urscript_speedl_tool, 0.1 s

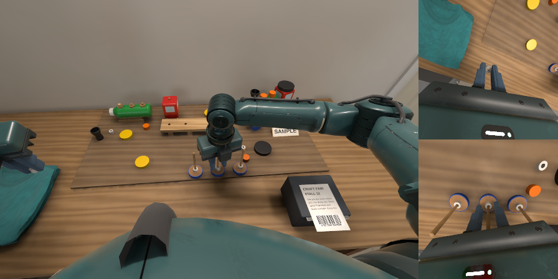R 27 482 325, 0 100 1, 94 0 34, 26. L -369 334 220, -5 98 21, 97 0 24, 13. Base. Head -14 49. Camera 529, 0 75 66, 100 0 0

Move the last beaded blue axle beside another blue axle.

speedl(in_tool([-0.004, -0.002, -0.030, 0.00, 0.00, 0.00]), a=5) # right
rq_move(191) # right
speedl(in_tool([0.000, 0.000, 0.000, 0.00, 0.00, 0.00]), a=5) # left
rq_move(255) # left
set_base([0.000, 0.000, 0.00])
set_head([0.00, 0.00])
